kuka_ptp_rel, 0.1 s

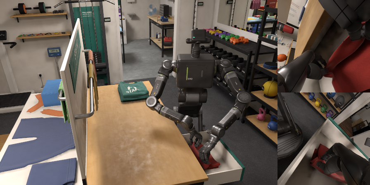R joints 44 23 -72 85 67 -61 -55, 386 -14 724, 13 -13 -98, -25 96 -16, 0, tips 25 33 125, 21 50 126, 3 45 124, -13 47 122, -28 49 109. L joints 64 19 -98 63 66 -25 -23, 564 43 727, 31 16 -94, -32 95 6, 0, tips 17 -41 124, 22 -61 126, 1 -51 127, -13 -48 121, -28 -50 109. Torso joints 327. Base. Camera 1760 -252 1837, -89 -11 -44, -10 99 -3

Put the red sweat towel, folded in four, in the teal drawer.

R: PTP_REL {A1 -0.08, A2 -0.07, A3 -0.19, A4 -0.29, A5 -0.42, A6 0.23, A7 -0.07}
R: GRIP(0.1)
L: PTP_REL {A1 -0.33, A2 -0.48, A3 0.03, A4 -0.94, A5 0.86, A6 0.49, A7 -0.96}
L: GRIP(0.6)
